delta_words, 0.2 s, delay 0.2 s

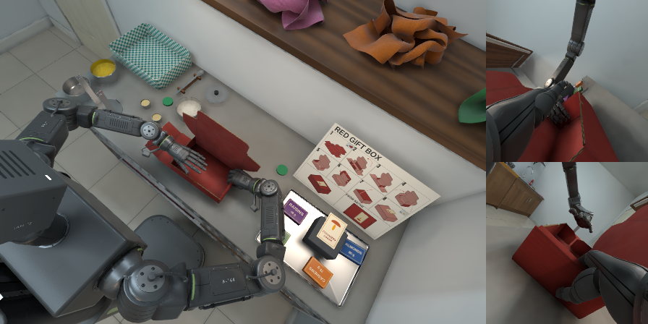R 35 937 317, -31 93 20, -79 -37 49, 8, tips 13 29 106, 19 51 107, 3 50 107, -10 63 101, -25 64 92. L -139 881 356, 41 86 -31, -75 51 43, 24, tips 47 -87 63, 22 -118 84, 4 -129 85, -15 -122 82, -34 -100 75. Base. Camera 967, 8 91 41, 100 -8 0

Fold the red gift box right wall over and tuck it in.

R left 1 down 4 tipaway 0 close 8t500512497i499491498m500492496r500500500l500500500 L right 14 up 16 near 23 tipaway 2 tipright 2 close 1t500500500i501500500m500500500r500501501l500497497 B500500500
